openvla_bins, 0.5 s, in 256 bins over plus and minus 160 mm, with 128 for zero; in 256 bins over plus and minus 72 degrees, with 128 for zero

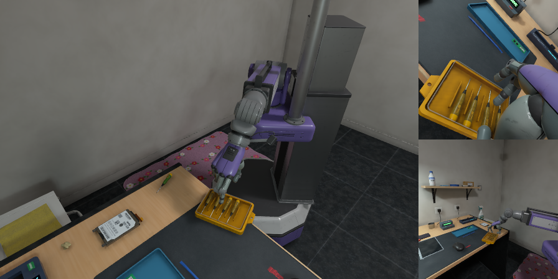R 64 143 763, 2 79 61, -57 51 -64, 61, tips 17 24 104, 25 115 106, 5 85 120, -9 31 78, -19 32 70. Camera 625, 1 -81 -58

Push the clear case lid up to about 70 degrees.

129 137 139 128 129 129 219 128 128 128 128 133 127 127 147 125 128 128 128 128 128 128
